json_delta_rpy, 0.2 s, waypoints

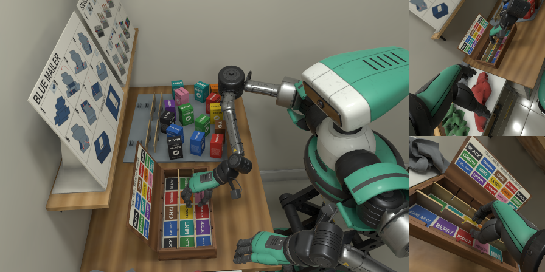R 508 -27 66, 22 -1 -98, 97 -10 22, 19, tips 15 30 124, 23 64 125, 6 64 126, -10 40 66, -21 39 59. L 375 300 247, 0 -1 -100, -77 64 -1, 96, tips 15 12 123, 21 -106 124, 4 -106 125, -13 -107 122, -28 -104 102. Base. Camera 571 683 1026, -10 -73 -68, -99 14 -1

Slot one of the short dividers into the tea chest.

{"right": {"position": {"x": 5.2, "y": -13.8, "z": 21.6}, "rotation": {"roll": 0.3, "pitch": -0.1, "yaw": 0.0}, "thumb": {"thumb_x": -0.7, "thumb_y": -0.6, "thumb_z": -0.3}, "index": {"index_x": -0.3, "index_y": 0.9, "index_z": 0.2}, "middle": {"middle_x": 0.0, "middle_y": -0.1, "middle_z": 0.0}, "ring": {"ring_x": 0.0, "ring_y": 0.0, "ring_z": -1.7}, "little": {"little_x": 0.4, "little_y": 0.1, "little_z": 0.2}}, "left": {"position": {"x": 0.0, "y": 0.3, "z": 0.4}}, "base": {"forward": 0.4, "left": 0.1, "turn_left": 0.0}}
